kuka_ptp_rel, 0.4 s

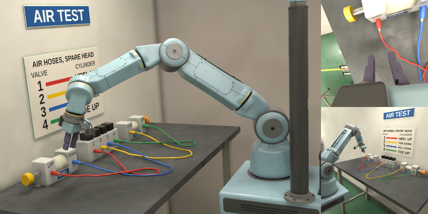R joints -18 47 27 69 -48 60 35, 653 350 967, 32 12 -94, 0 -99 -12, 27. Torso joints 468. Base. Camera -247 1396 1346, 45 -87 -20, -89 -45 -7

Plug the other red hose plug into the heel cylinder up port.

PTP_REL {A1 0.20, A2 -4.00, A3 0.82, A4 4.45, A5 0.31, A6 -0.12, A7 1.90}
